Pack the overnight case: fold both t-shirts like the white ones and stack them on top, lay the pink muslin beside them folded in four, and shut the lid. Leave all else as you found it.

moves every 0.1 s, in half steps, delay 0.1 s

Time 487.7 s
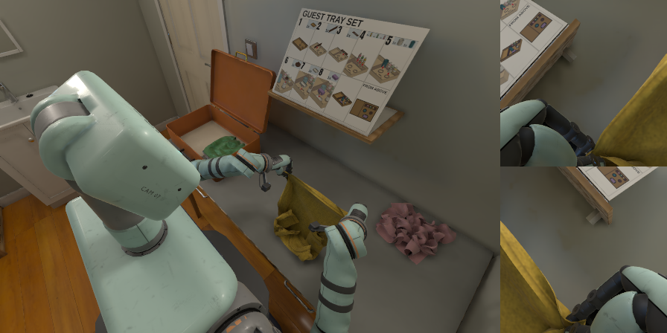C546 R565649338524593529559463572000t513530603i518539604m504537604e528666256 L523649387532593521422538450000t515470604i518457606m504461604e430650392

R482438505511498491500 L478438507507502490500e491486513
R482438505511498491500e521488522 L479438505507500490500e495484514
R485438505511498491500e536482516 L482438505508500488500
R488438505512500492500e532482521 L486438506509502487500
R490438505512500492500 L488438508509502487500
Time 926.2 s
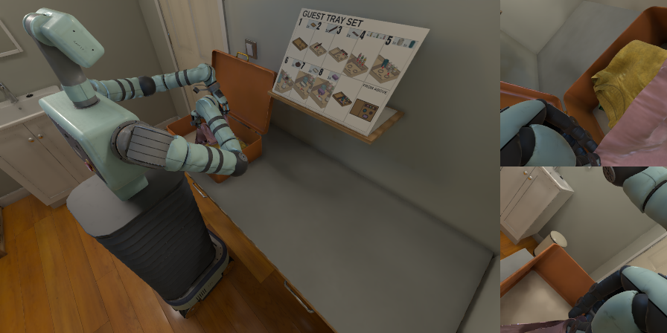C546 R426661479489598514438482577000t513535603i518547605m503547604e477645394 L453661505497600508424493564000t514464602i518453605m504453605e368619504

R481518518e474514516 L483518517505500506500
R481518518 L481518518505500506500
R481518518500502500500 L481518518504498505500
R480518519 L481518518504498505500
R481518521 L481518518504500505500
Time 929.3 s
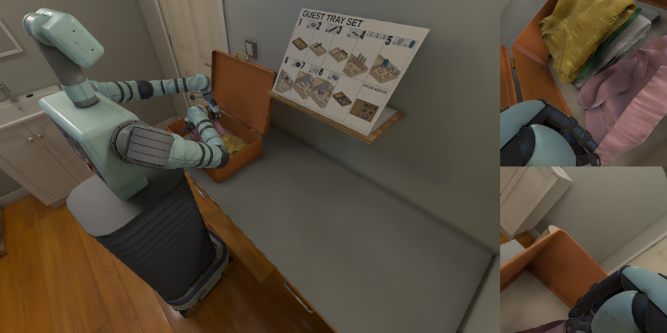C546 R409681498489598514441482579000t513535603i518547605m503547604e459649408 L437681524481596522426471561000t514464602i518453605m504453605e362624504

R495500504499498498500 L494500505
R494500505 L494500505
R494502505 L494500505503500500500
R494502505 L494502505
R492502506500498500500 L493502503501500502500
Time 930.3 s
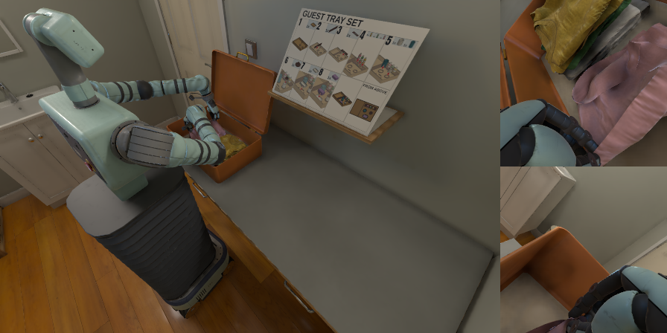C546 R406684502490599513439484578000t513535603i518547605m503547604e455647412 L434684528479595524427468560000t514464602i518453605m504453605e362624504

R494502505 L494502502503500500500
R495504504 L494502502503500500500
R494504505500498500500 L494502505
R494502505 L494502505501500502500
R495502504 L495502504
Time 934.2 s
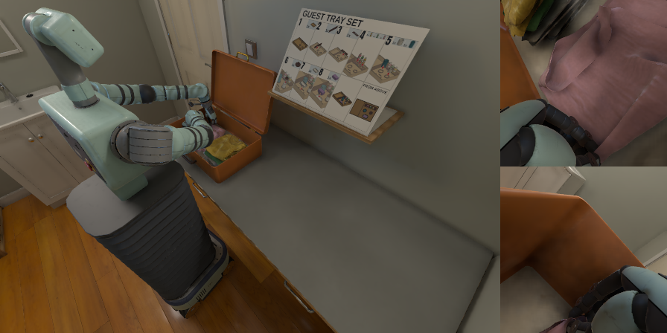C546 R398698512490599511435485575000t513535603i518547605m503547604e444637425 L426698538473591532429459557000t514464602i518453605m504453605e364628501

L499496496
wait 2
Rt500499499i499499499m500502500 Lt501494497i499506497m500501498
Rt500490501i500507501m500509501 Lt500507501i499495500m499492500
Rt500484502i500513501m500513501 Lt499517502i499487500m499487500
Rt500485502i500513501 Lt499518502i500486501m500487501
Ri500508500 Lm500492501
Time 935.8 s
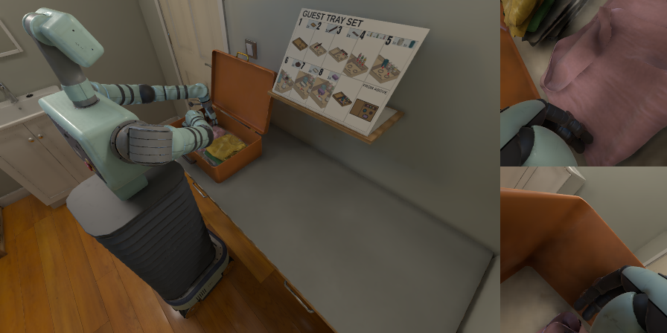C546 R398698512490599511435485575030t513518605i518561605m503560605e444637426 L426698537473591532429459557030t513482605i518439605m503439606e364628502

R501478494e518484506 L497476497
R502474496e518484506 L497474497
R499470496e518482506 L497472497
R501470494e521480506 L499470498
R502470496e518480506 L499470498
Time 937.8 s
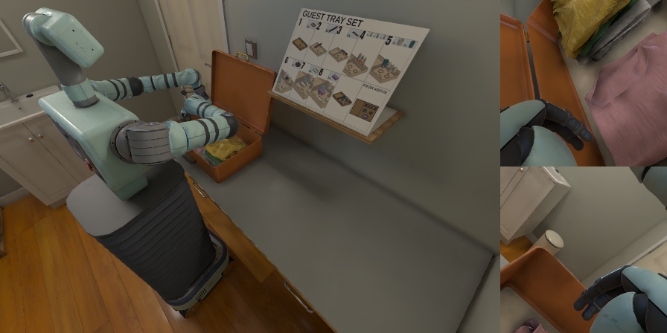C546 R407670502489598516440481578030t513518605i518561605m503560605e472622421 L425675534480595523415471544039t512487605i518435605m503434606e348621509

R540462457501508502500 L496474488494480487500t500506500i500494500m500495500
R542470456501510502500t500499500i500501500m500501500 L498480488496480488500t500502500i500499500m500499500
R544474456501512502500m500501500 L497486487496480488500t500505500i500496500m500495500
R546476455501514502500t500498500i500501500m500501500 L496488488496480488500t500502500i500498500m500498500
R547478454501514502500i500502500m500502500 L496490488496480488500t500504500i500496500m500496500
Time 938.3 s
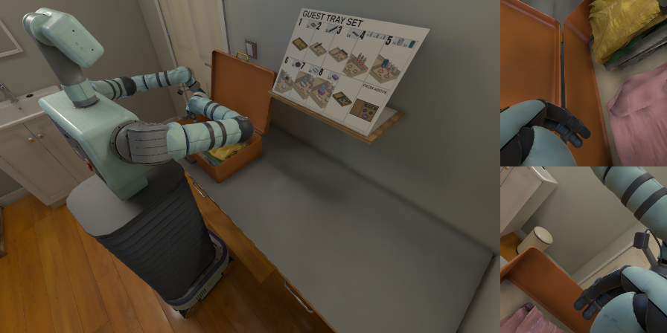C546 R420660489489598519449478583032t513517605i518562606m503562606e487619406 L425669531489598514404486525049t512492605i518430605m503430606e338622510

R547478457500516500500i500501500 L497488490497480490500i500497500
R550480457500516500500t500498500i500502500m500502500 L496490488497480490500t500503500i500497500m500497500
R553482457501514502500 L496490488498482488500t501503500i500497500m500497500
R554484456501514502500t500497500i500503500m500502500 L497490487497482490500
R557484456500516500500t500499500i500501500 L497490490497480490500t500503500i500498500m500497500
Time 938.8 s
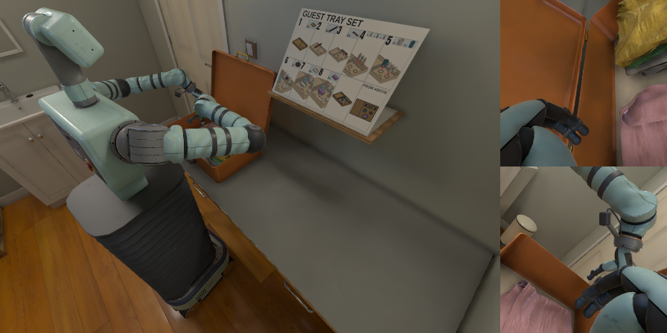C546 R434655478491597522461476589037t513515605i518564606m503564606e496617390 L424667528497599510400497507058t513496605i518425605m503425606e331623509

R559484455500516500500t500497500i500502500m500502500 L495494491497480490500
R559486455500514500500t500498500 L497494490497480490500t500503500i500498500m500498500
R562488455502514499500t500497500i500503500m500502500 L496494488497480490500
R564488456503516500500i500502500 L494492489498480488500t500502500i500497500m500498500
R566490454501516502500t500497500i500503500m500503500 L494494489498480488500i500498500
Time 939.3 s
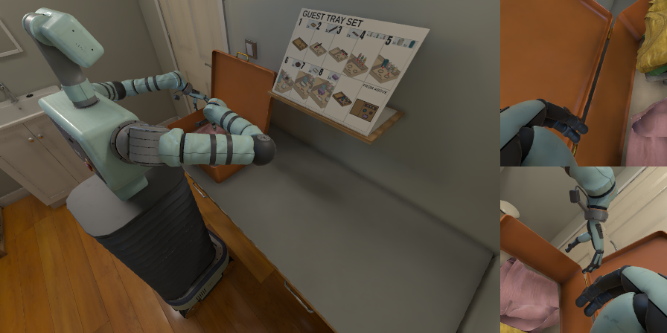C546 R449652467494597524474475593042t512512605i518566606m503566606e501614375 L424666526505600507401505490063t513499605i518423605m503423606e326625508

R566490454500514500500 L495494491497482490500t500502500i500498500m500498500
R567492453500514500500t500498500i500502500m500503500 L495496491497482490500
R567496456500516500500t500498500i500502500 L495498491497480490500i500498500m500498500
R553498464502512499500 L497496493498484491500
R537496475502508499500 L496496495499490493500
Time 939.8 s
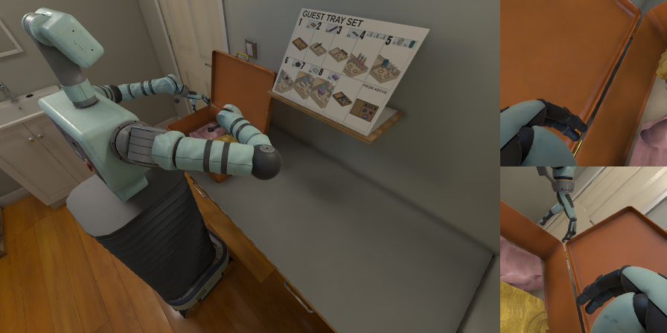C546 R470650454497597526489474596049t512509605i518570606m503570606e503605352 L423665524514599506406516470069t513502605i518420605m503420606e321630505

R518496488
R505498496
hold
L499498498
hold
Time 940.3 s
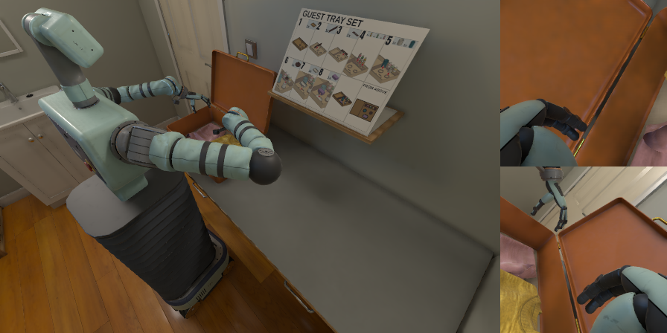C546 R473650452498597526491474596050t512508605i518570606m503570606e502603350 L422665524516598506407518467070t513502605i518419605m503419606e320630504

hold
R496496498
L497498500
R497498500
hold
hold
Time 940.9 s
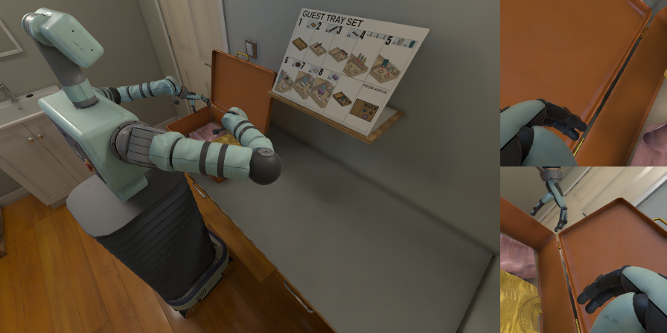C546 R473650452498597526491474596050t512508605i518570606m503570606e502603350 L422665524516598507407518467070t513502605i518419605m503419606e320630504

hold
L502504490497494500500
L507512484494488499500
L512520480490484498500
L515528475487480497500
L516532472487478497500
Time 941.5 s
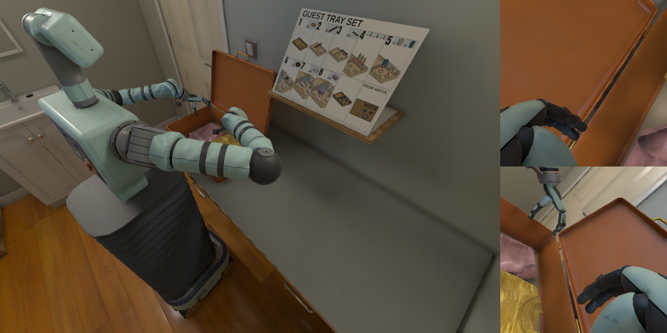C546 R473650452498597526491474596050t512508605i518570606m503570606e502603350 L425669520517599502411516457070t513502605i518419605m503419606e323636502

L514532473487478497500
L514534476487478497500
L515536477487478497500
L514538479489478499500
L512538480489478499500
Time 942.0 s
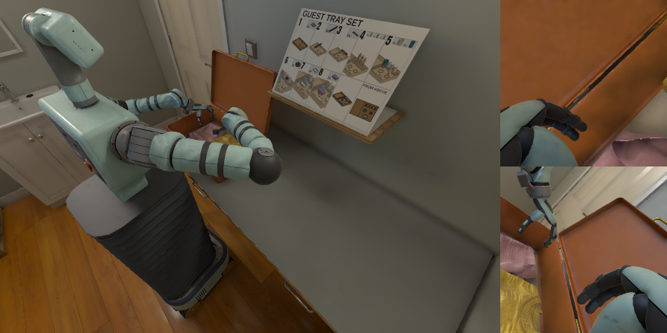C546 R473650452498597526491474596050t512508605i518570606m503570606e502603350 L429679514519598495421512439070t513502605i518419605m503419606e328644496

L510540481487482497500
L512544483489486496500e515522477
L510546484489486496500
L509544485487488497500
L507534489489490496500
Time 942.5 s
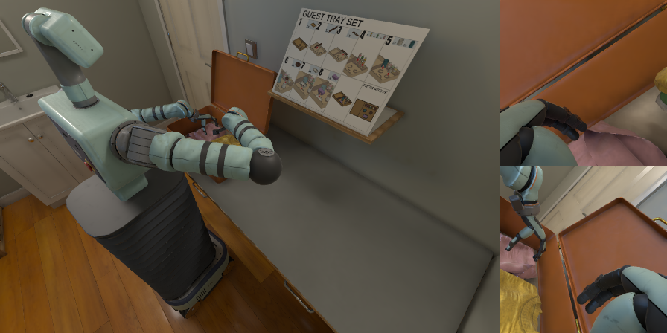C546 R473650452498597526491474596050t512508605i518570606m503570606e502603350 L433691509523597487433506426070t513502605i518419605m503419606e332652489

L505524493495494497500
L501512494499496498500
hold
L497496500500500500500
hold
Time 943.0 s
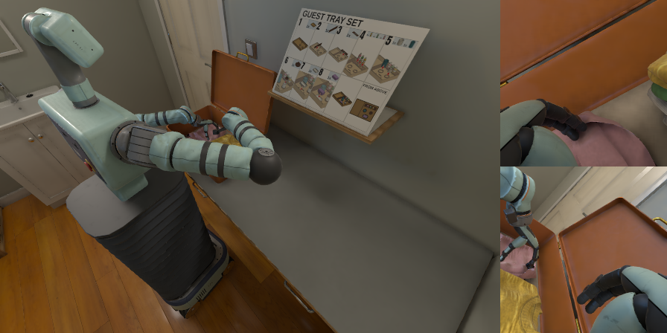C546 R473650452498597526491474596050t512508605i518570606m503570606e502603350 L434697507525595483437503422070t513502605i518419605m503419606e334655485

hold
hold
hold
L498498501
hold
L498496501
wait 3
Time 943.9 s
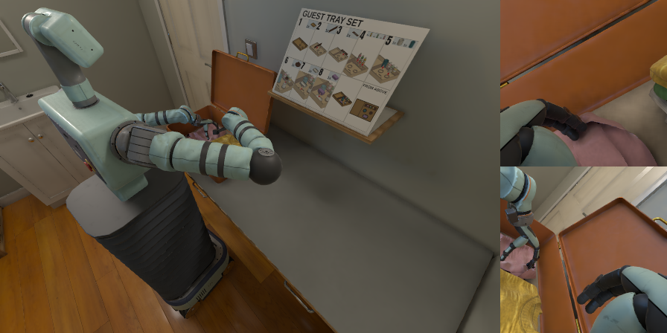C546 R473650452498597526491474596050t512508605i518570606m503570606e502603350 L434697508525595483437503422070t513502605i518419605m503419606e334655486

L499502498
L499506498
L497504500499500498500
hold
hold
hold
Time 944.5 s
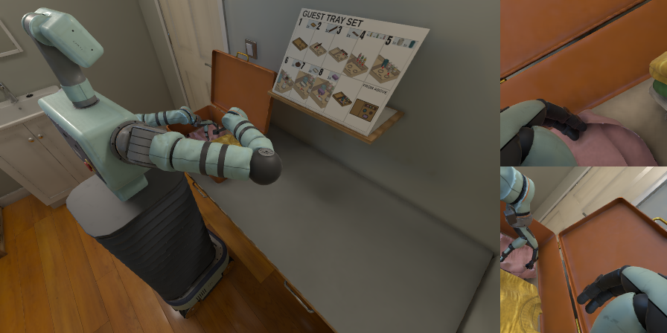C546 R473650452498597526491474596050t512508605i518570606m503570606e502603350 L434698508526595483437503422070t513502605i518419605m503419606e334655485

L499500498
L499504498501500502500
hold
hold
hold
L499500498
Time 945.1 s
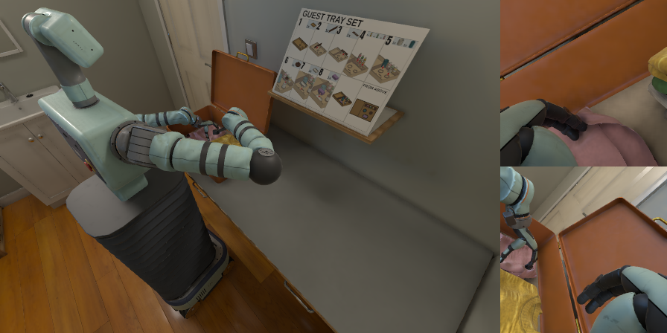C546 R473650452498597526491474596050t512508605i518570606m503570606e502603350 L434699508525595483437503422070t513502605i518419605m503419606e334655485

L499504498
hold
Lt500496501i499503501m501501500
Lt500489501i499508501m501504500
Lt501482501i499512501m500506500
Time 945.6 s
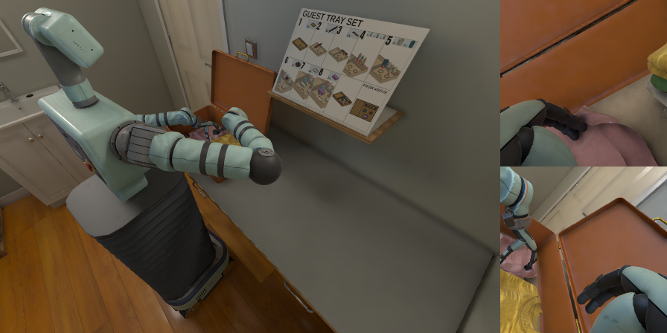C546 R473650452498597526491474596050t512508605i518570606m503570606e502603350 L434700508525595483437503422064t513498606i517422606m504420606e335655485

Lt501483500i500511501m500506500
Lt500491499i500506499
Lt500500499i500501499m500503499
Lt500496498i500507498m500511499
Lt500495498i500508499m500512499
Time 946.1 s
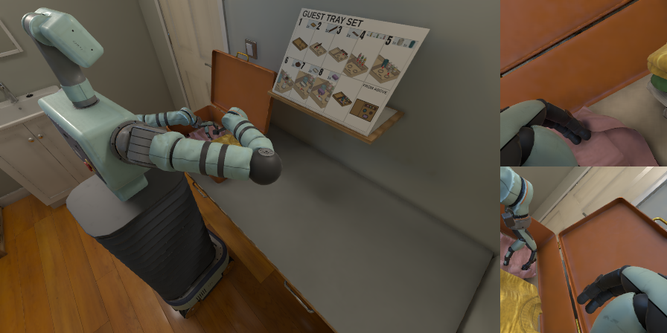C546 R473650452498597526491474596050t512508605i518570606m503570606e502603350 L434700508525595483437503422042t513484605i517432606m504427605e335655485

Lt500497499i500506499m500509500
Lt499508500i501496500m500499500
Lt499514501i501488501m500490501
Lt499518500i500484500m500485500
Lt500515500i500486500m500486500
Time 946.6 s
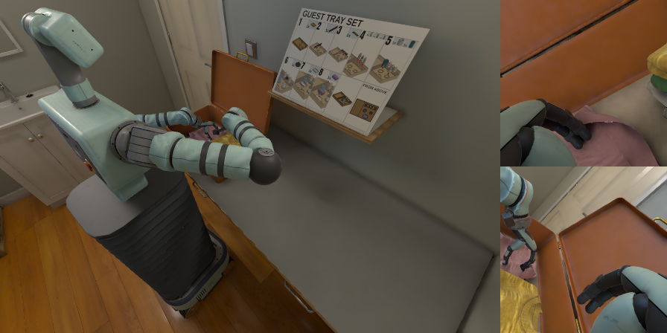C546 R473650452498597526491474596050t512508605i518570606m503570606e502603350 L434700508525595483437503422046t512489605i518431606m504431605e335655485

hold
hold
Lt500502500
hold
L500498497
L503498495500500497500
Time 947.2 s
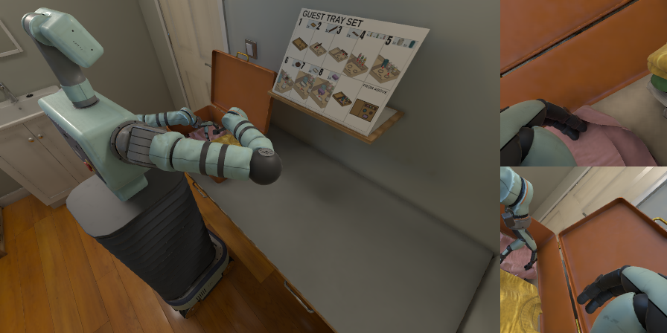C546 R473650452498597526491474596050t512508605i518570606m503570606e502603350 L434700507525595483437503422069t512502604i518420605m503420605e335656485

L504498492
L505498491
L507498489
L507498489
L507498489
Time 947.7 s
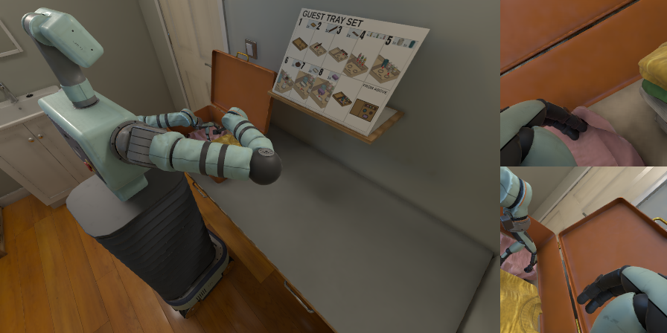C546 R473650452498597526491474596050t512508605i518570606m503570606e502603350 L436700505526595483437503422069t512502605i518420605m503419605e336657483

L508496491
L510498490
L507498489
L507498489
L507498489
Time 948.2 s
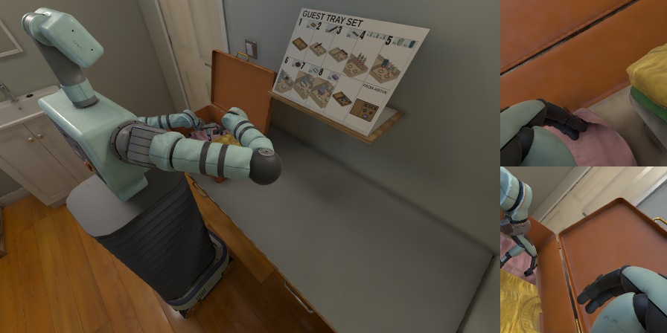C546 R473650452498597526491474596050t512508605i518570606m503570606e502603350 L439700503526595483437504422069t512502605i518420605m503419605e338657482

L507498489
L507498489
L504498492
L501498494
L500498497
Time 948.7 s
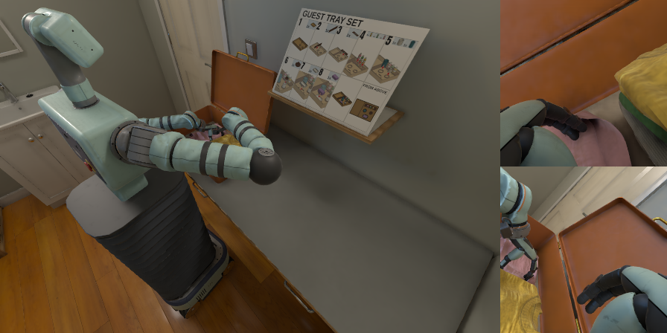C546 R473650452498597526491474596050t512508605i518570606m503570606e502603350 L441701500526595483437504422070t512502605i518420605m503419605e340658481

hold
L499498498
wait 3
L495488497
L491476495m500500501
L486466496498502501500
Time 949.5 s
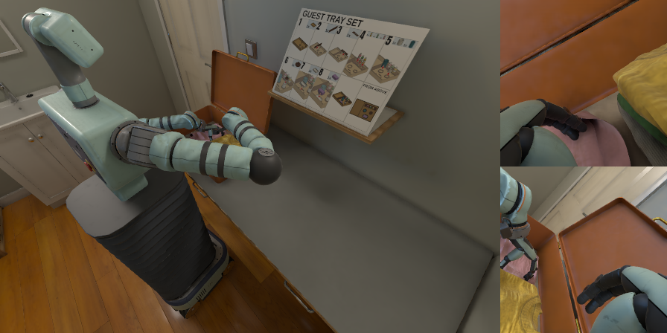C546 R473650452498597526491474596050t512508605i518570606m503570606e502603350 L441700500526595483437504422070t512502605i518420605m503419605e340658481

L483460495m500501500e487492516
L481460495503502497500t500494501i500503501m500502500e480492514
L479464496503504495500t500498500i500502500m500501499
L476466502505504493500t500498500i500501500
L473468504508504494500t500493500i500504500m500502500
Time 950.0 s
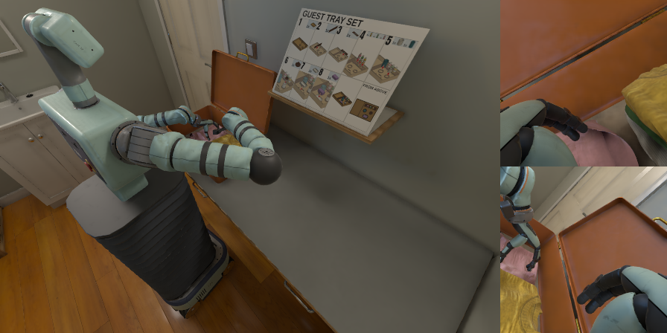C546 R473650452498597526491474596050t512508605i518570606m503570606e502603350 L436690499528595484435506424065t513499605i518422606m503421605e333657484

L471468505506504495500t500498499i500502499m500503500
L469468507505504493500t500497500i500502500
L468470511507506492500t500501500m500502500
L464472513507506492500t500497500i500502500
L461474516505504493500t500490500i500507500m500503500
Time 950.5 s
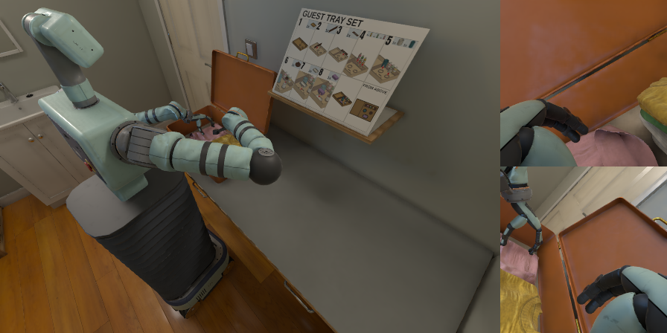C546 R473650452498597526491474596050t512508605i518570606m503570606e502603350 L429682501532594489433514427059t513496605i518424606m504423605e325654485

L460476517505504493500t500497500i500503500m500505500
L460476520506504495500t500497500i500502500m500503500
L459478523506504495500t500493500i500505500m500505500
L467484519505504493500t500502500i500501500m500502500
L474490513
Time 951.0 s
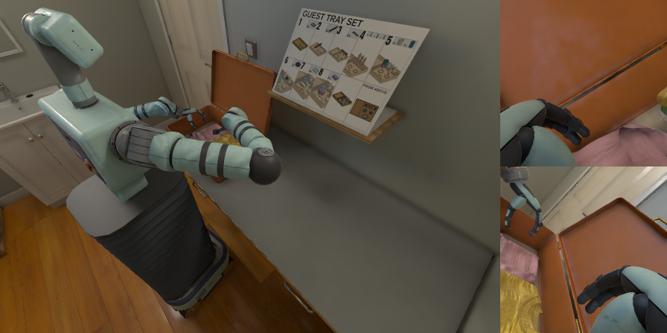C546 R473650452498597526491474596050t512508605i518570606m503570606e502603350 L418676507537592492431522431047t513489605i518430606m504428605e312649487

L487494506502502499500
hold
hold
hold
L497498500
L499500496t500498500i500501500m500501500
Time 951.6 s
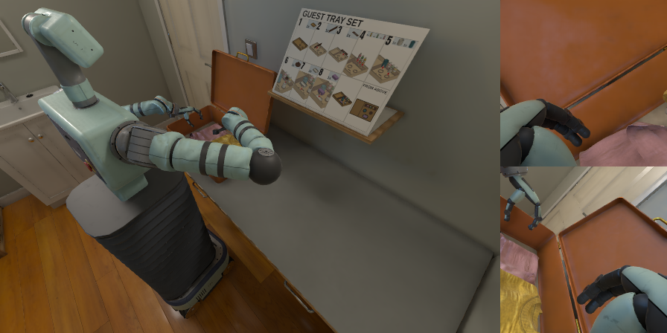C546 R473650452498597526491474596050t512508605i518570606m503570606e502603350 L415675509539592493431524432049t512492605i518430606m504430605e308647488

L503502487500502503500t501493500i500504500m500502500
L508506478498506504500t500499500i500501500m500501500
L512510470498508507500t500493499i500505499m500504499
L512514470498508507500t500501500i500501500m500502500
L512514470498510507500t500501500
